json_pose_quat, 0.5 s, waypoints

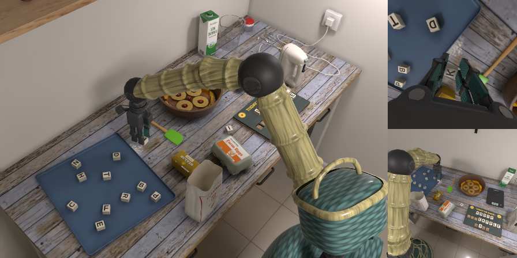R 795 -248 100, 0 1 -100, 9 -100 -1, 27. Base. Camera 147 506 1217, 33 -59 -74, -85 -52 4
{"arm": {"position": [0.795, -0.248, 0.100], "rotation": [0.005, -0.999, -0.047, -0.001], "gripper": 0.027}, "base": [0.000, 0.000, 0.000]}

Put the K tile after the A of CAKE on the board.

{"arm": {"position": [0.671, -0.402, 0.101], "rotation": [0.003, -0.978, 0.210, -0.001], "gripper": 0.000}}
